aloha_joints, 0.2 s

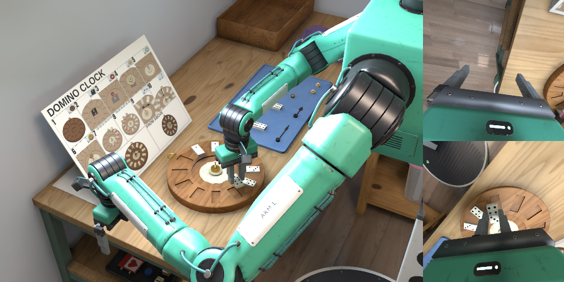R joints 47 12 -85 96 49 -89 -63, 430 50 81, -1 0 -100, 57 82 -1, 23. L joints 26 42 -28 89 48 -95 20, 575 402 121, 0 0 -100, 0 -100 0, 110. Torso joints 776. Base. Camera -80 1058 1155, 39 -66 -64, -87 -49 -2
[0.452, 0.735, -0.486, 1.555, 0.834, -1.663, 0.344, 1.00, 0.828, 0.215, -1.486, 1.671, 0.850, -1.556, -1.103, 0.21, 0.776, 0.000, 0.000, 0.000]

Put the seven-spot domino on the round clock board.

[0.452, 0.735, -0.486, 1.556, 0.834, -1.664, 0.345, 1.00, 0.823, 0.186, -1.516, 1.626, 0.837, -1.516, -1.175, 0.14, 0.776, 0.000, 0.000, 0.000]
